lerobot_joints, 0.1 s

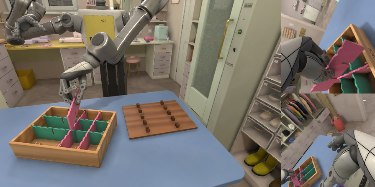R joints 31 69 9 143 -116 85 -52, 489 -212 345, 51 75 -42, 76 -62 -20, 104, tips 9 -10 133, 25 112 135, 7 113 135, -11 113 131. L joints 104 51 -127 93 42 -1 34, 781 138 151, 47 9 -88, -29 96 -5, 1, tips 17 -41 134, 25 -58 136, 6 -58 135, -11 -47 60. Torso joints 719. Base. Camera 1222 445 454, -87 -12 -49, -14 99 1
{"right_j1.pos": 31.2, "right_j2.pos": 69.2, "right_j3.pos": 9.3, "right_j4.pos": 143.0, "right_j5.pos": -116.2, "right_j6.pos": 84.8, "right_j7.pos": -51.5, "right_grip.pos": 100, "right_thumb_x.pos": 8.8, "right_thumb_y.pos": -10.0, "right_thumb_z.pos": 133.1, "right_index_x.pos": 24.9, "right_index_y.pos": 112.3, "right_index_z.pos": 134.9, "right_middle_x.pos": 6.5, "right_middle_y.pos": 112.7, "right_middle_z.pos": 135.3, "right_ring_x.pos": -11.4, "right_ring_y.pos": 113.1, "right_ring_z.pos": 131.3, "left_j1.pos": 104.0, "left_j2.pos": 51.3, "left_j3.pos": -127.0, "left_j4.pos": 92.8, "left_j5.pos": 42.4, "left_j6.pos": -0.7, "left_j7.pos": 34.3, "left_grip.pos": 1, "left_thumb_x.pos": 17.0, "left_thumb_y.pos": -41.2, "left_thumb_z.pos": 133.9, "left_index_x.pos": 25.5, "left_index_y.pos": -57.9, "left_index_z.pos": 135.8, "left_middle_x.pos": 6.4, "left_middle_y.pos": -58.3, "left_middle_z.pos": 134.9, "left_ring_x.pos": -10.7, "left_ring_y.pos": -47.1, "left_ring_z.pos": 60.1, "t1.pos": 718.8, "forward.pos": 0.0, "left.pos": 0.0, "turn_left.pos": 0.0}

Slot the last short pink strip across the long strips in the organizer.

{"right_j1.pos": 31.0, "right_j2.pos": 69.1, "right_j3.pos": 9.3, "right_j4.pos": 143.1, "right_j5.pos": -116.3, "right_j6.pos": 84.7, "right_j7.pos": -51.6, "right_grip.pos": 100, "right_thumb_x.pos": 8.8, "right_thumb_y.pos": -9.9, "right_thumb_z.pos": 133.1, "right_index_x.pos": 24.9, "right_index_y.pos": 112.2, "right_index_z.pos": 134.9, "right_middle_x.pos": 6.5, "right_middle_y.pos": 112.7, "right_middle_z.pos": 135.4, "right_ring_x.pos": -11.4, "right_ring_y.pos": 113.1, "right_ring_z.pos": 131.4, "left_j1.pos": 104.7, "left_j2.pos": 42.9, "left_j3.pos": -133.9, "left_j4.pos": 80.6, "left_j5.pos": 40.1, "left_j6.pos": 17.4, "left_j7.pos": 35.4, "left_grip.pos": 0, "left_thumb_x.pos": 17.0, "left_thumb_y.pos": -51.0, "left_thumb_z.pos": 130.8, "left_index_x.pos": 24.3, "left_index_y.pos": -51.7, "left_index_z.pos": 133.6, "left_middle_x.pos": 6.6, "left_middle_y.pos": -54.2, "left_middle_z.pos": 132.8, "left_ring_x.pos": -10.7, "left_ring_y.pos": -47.1, "left_ring_z.pos": 60.1, "t1.pos": 719.6, "forward.pos": 0.0, "left.pos": 0.0, "turn_left.pos": 0.0}
